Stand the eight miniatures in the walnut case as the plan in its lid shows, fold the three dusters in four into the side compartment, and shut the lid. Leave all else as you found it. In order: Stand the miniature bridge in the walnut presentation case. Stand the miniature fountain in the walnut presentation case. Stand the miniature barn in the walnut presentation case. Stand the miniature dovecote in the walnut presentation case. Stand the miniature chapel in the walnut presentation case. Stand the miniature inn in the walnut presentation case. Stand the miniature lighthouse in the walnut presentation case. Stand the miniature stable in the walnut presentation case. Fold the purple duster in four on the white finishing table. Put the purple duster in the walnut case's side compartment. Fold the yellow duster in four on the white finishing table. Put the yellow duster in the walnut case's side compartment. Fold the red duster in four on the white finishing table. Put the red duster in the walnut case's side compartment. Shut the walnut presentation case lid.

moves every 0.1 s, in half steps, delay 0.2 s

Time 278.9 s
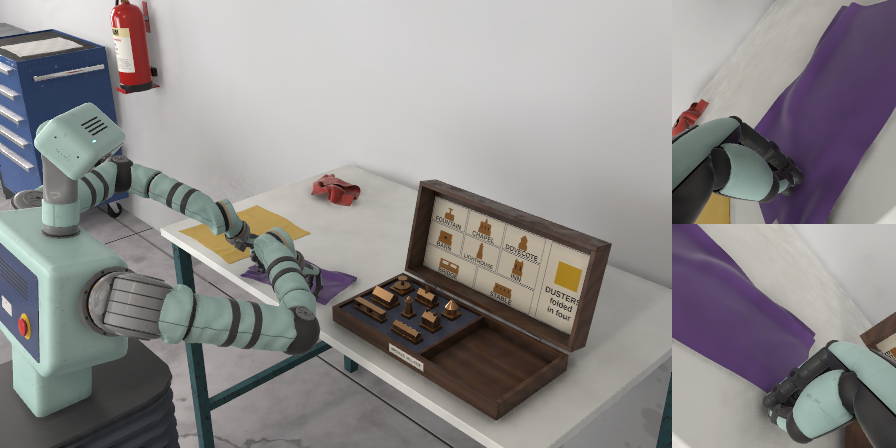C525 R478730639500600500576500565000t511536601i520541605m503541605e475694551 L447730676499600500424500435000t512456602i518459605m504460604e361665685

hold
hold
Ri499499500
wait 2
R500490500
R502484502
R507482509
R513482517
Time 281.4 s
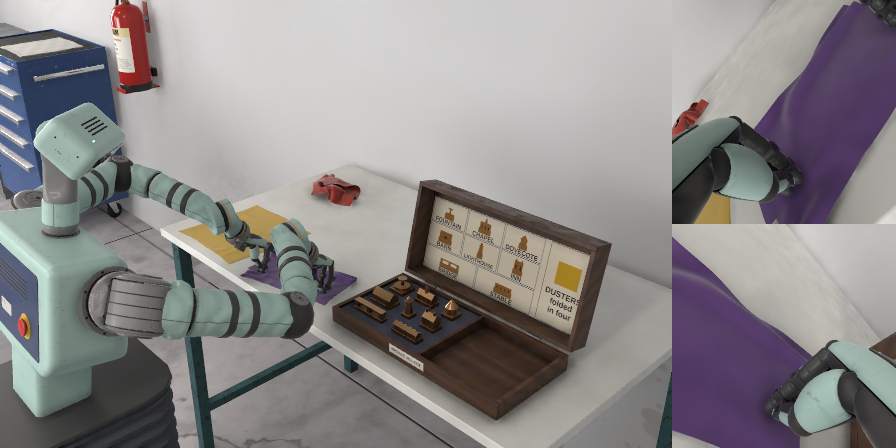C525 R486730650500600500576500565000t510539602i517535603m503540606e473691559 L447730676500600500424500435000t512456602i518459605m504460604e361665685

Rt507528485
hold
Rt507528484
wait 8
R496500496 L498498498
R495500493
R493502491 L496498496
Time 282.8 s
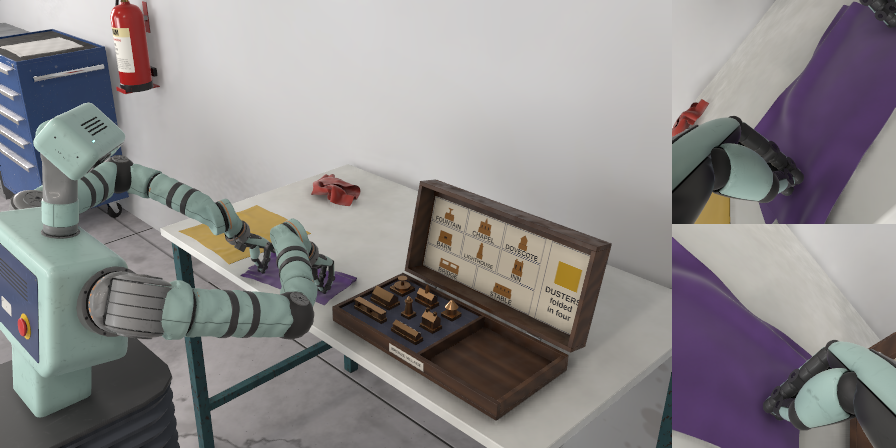C525 R486730650500600500576499565000t510540603i517536603m503540606e473691559 L447730676500600500424500435000t512456602i518459605m504460604e361665685

R489502487 L495498493
R485500483 L493498493
R484500480 L491498491
R482502478 L489498491
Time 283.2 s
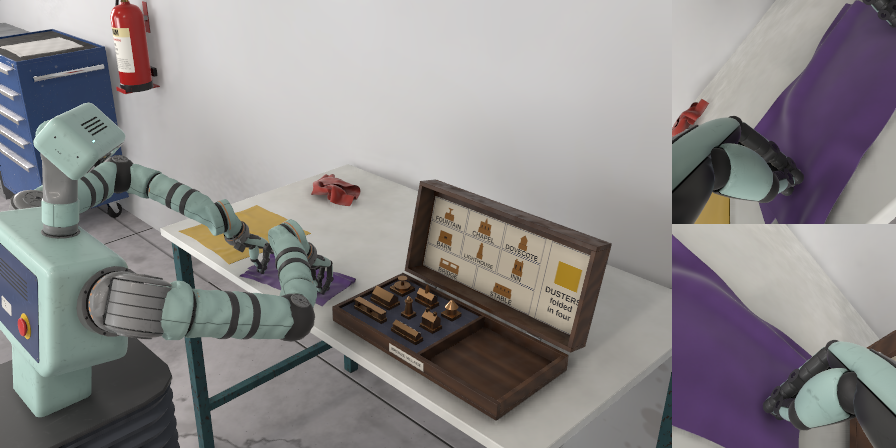C525 R484730648501600500576499565000t510540603i517536603m503540606e473692557 L446730675500600500424500435000t512456602i518459605m504460604e360665685

R480502476 L489498491
R478502474 L489498489
R476502474 L489498489
R476502474 L487498489
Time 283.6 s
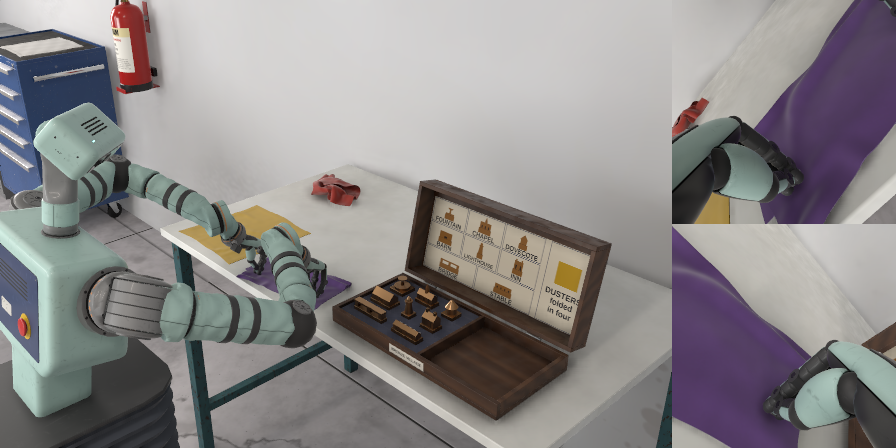C525 R480730644501600501576499565000t510540603i517536603m503540606e474694554 L444730673500600500424500435000t512456602i518459605m504460604e359665686

R476502474 L487498489
R476502476 L489498489
R476502478e503502488 L491498489
R478502478 L491498491
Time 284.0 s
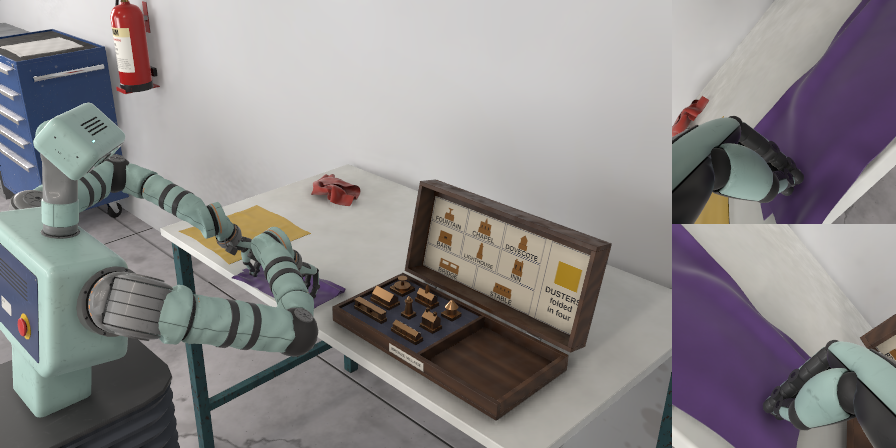C525 R475730639501600501576499565000t510540603i517536603m503540606e475696550 L441730671500600500424500435000t512456602i518459605m504460604e358665686

R482502480 L491498491
R483502484 L493498493
R485502487 L494498495
R489502489 L494498495
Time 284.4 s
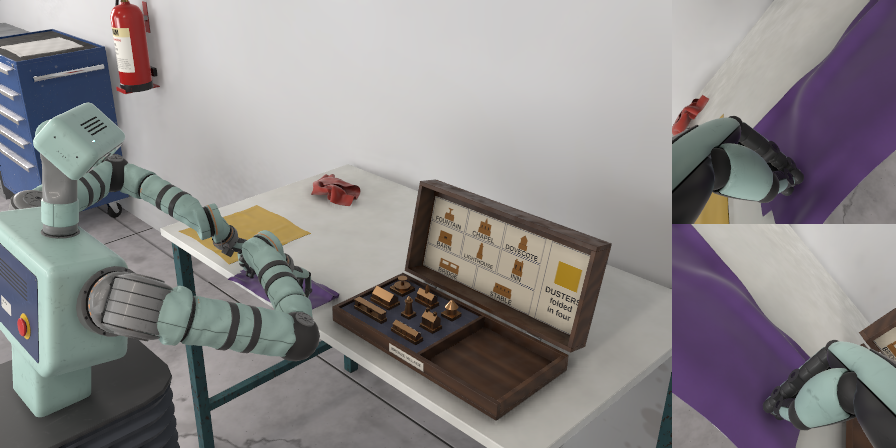C525 R471730635501600501576499565000t510540603i517536603m503540606e475696548 L439730669500600500424500435000t512456602i518459605m504460604e357665686

hold
R496502496
hold
hold
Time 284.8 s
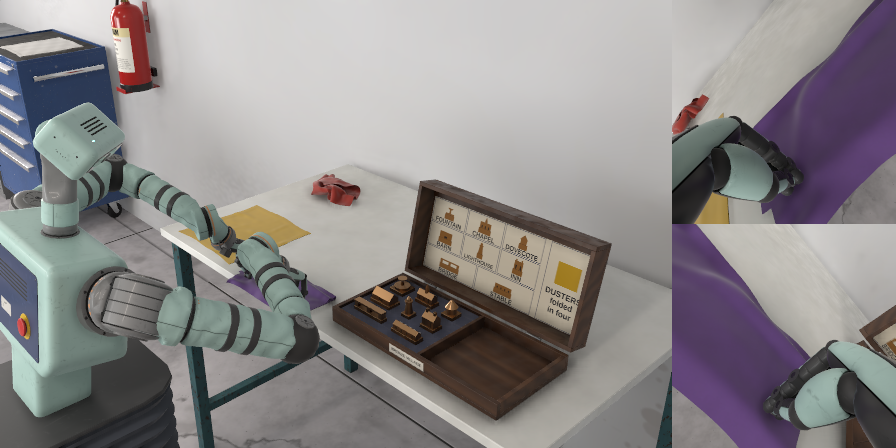C525 R470730633501600500576499565000t510540603i517536603m503540606e475697547 L439730669500600500424500435000t512456602i518459605m504460604e357665687

hold
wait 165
R496496496502500498500t506525486i498485491m501488493 L498492498502500498500t505478487i498517490m501508495
R495490493504500496500t505521489i498488493m501489494 L494486495505500494500t504482490i498514492m500506496
R493480491509500491500t504514493i499493496m501493495 L493478493509500489500t503489494i499510495m501503498
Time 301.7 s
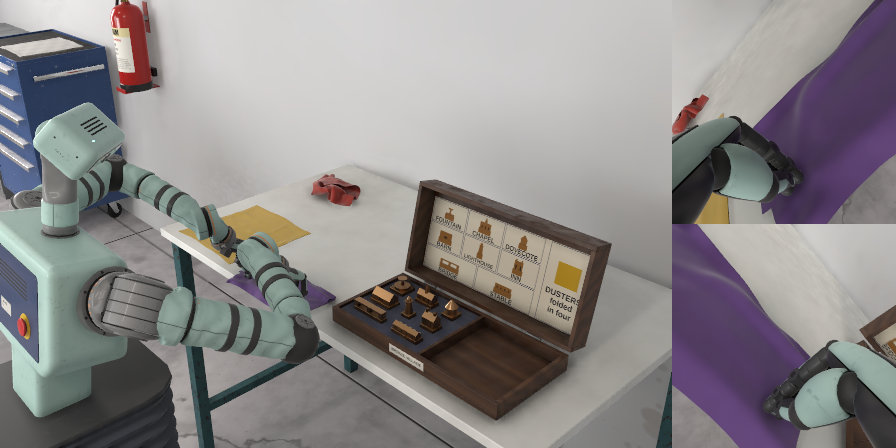C525 R469730633501600501576499565000t510540603i517536603m503540606e475697547 L439729669500600500424500435000t512456602i518459605m503460604e356665687

R489474487511500485500t503504499i500501500m500498498 L489476491514500483500t502501500i499502499m501499500
R487480483516500479500t502491501i501513502m499508499 L483480488518500480500t501515503i499492501m501491501
R488486481520500476500t502494502i500507502m500503499 L481486488520500478500t500512503i498494501m500495501
R488490481522500476500t502488501i501512501m500508499 L481490488522500476500t500517503i500490501m500490501
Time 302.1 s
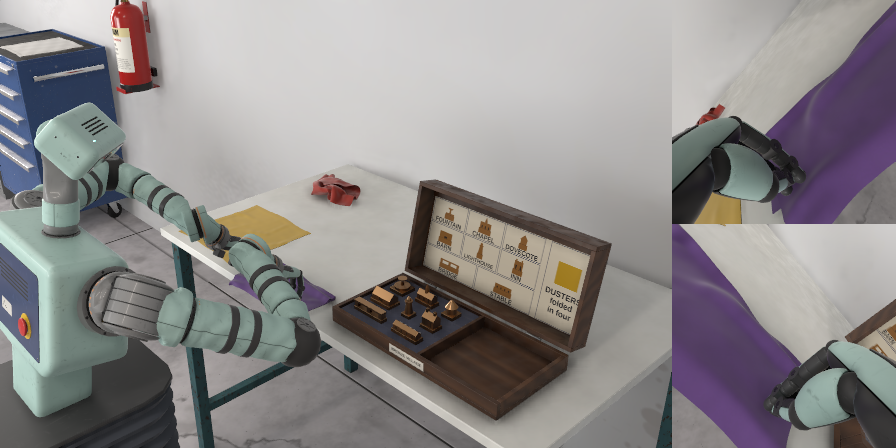C525 R468726631512599510575485564000t510540603i518539604m503544606e476698544 L437725668512599510425516436000t512456601i519458604m503459604e353665688

R488492481522500476500t502492502i500505501m500502500 L483492486522500474500t500514503i500495501m500494502e490526501
R488490481522500474500t501490500i500508500m499507500 L483492486522500474500t500519503i501490501m500489502e492528499
R488492481520500474500t501497501i500502500m500502500 L481494486522500474500t500507501i500496501m500496501e490536497
R486500479520500474500t501493501i500507500m500507500 L481500486522500474500t500509500i500492500m500492500e492542495
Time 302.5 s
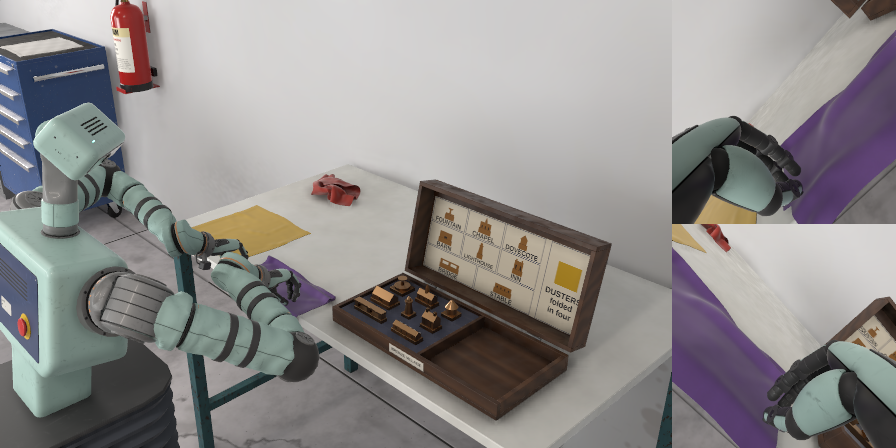C525 R466724628530592526570460560007t512530604i518549605m503550606e475702538 L434723666530592526430540440007t512470603i519450605m503451605e350670688

R484506478522500474500t500498500i500502500m500502500 L479506486522500474500t501503501i499498500m500497500
R486508481522500474500t500493500i500507500m500507500e494516481 L479508486522500474500t501507501i499493500m500492500
R486508481522500476500t500499500i500501500m500501500e493512485 L481508484522500474500t501502501i499498500m500497500
R486508481522500476500t500494500i500506500m500506500e491514485 L481510484522500474500t500507500i499493500m500493500
